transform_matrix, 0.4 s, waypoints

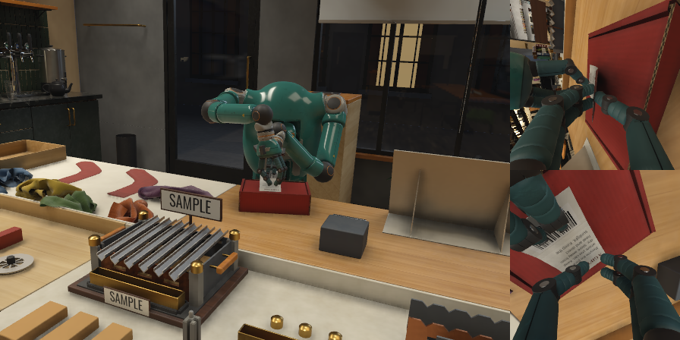R 640 -18 110, 11 21 -97, 46 85 24, 16, tips 0 -17 146, 12 16 147, -12 16 147. L 560 -30 118, 85 -5 -52, -52 -3 -85, 0, tips 0 6 145, 12 -7 146, -12 -7 146. Base. Camera 2037 7 530, -96 -6 -26, -8 100 4
right matrix: -0.880 0.461 0.113 0.640 0.475 0.854 0.213 -0.018 0.002 0.241 -0.971 0.110; gripper: 0.016; thumb: 0.000 -0.017 0.146; index: 0.012 0.016 0.147; middle: -0.012 0.016 0.147
left matrix: -0.030 -0.518 0.855 0.560 -0.998 -0.028 -0.052 -0.030 0.051 -0.855 -0.516 0.118; gripper: 0.000; thumb: 0.000 0.006 0.145; index: 0.012 -0.007 0.146; middle: -0.012 -0.007 0.146
base: 0.000 0.000 0.000

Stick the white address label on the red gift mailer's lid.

right matrix: -0.880 0.461 0.114 0.642 0.475 0.854 0.212 -0.018 0.001 0.241 -0.971 0.088; index: 0.012 0.015 0.146
left matrix: -0.029 -0.518 0.855 0.560 -0.998 -0.029 -0.051 -0.030 0.051 -0.855 -0.516 0.118; thumb: 0.000 0.000 0.141; index: 0.012 -0.002 0.144; middle: -0.012 -0.002 0.144
